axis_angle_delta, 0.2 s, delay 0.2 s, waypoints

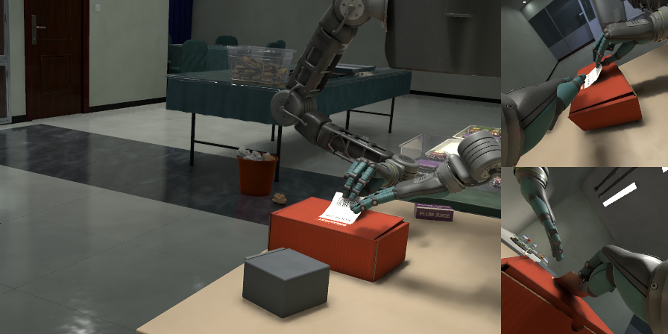R 286 -177 933, 70 -45 -56, 55 -15 82, 0, tips 16 43 124, 26 51 125, 8 52 125, -10 43 56. L 387 -48 909, -9 -15 -99, 0 99 -15, 30, tips 55 -104 74, 27 -144 97, 4 -154 102, -17 -145 98. Base. Camera 1686 39 1312, -93 -30 -23, -32 94 6

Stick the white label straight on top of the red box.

right position: 0.0 -0.1 -0.1; rotation: 0.24 -0.94 0.25 0.4; thumb: 0.3 2.5 -1.2; index: -0.6 -1.5 -0.7; middle: -0.3 -1.5 -0.9; ring: 0.0 -0.2 0.1
left position: -2.4 -3.6 -2.5; rotation: -0.35 0.78 -0.52 0.1; gripper: 2.9; index: 0.0 0.1 0.1; middle: 0.0 0.0 0.0; ring: 0.0 0.0 -0.1
base: 0.0 0.0 0.0
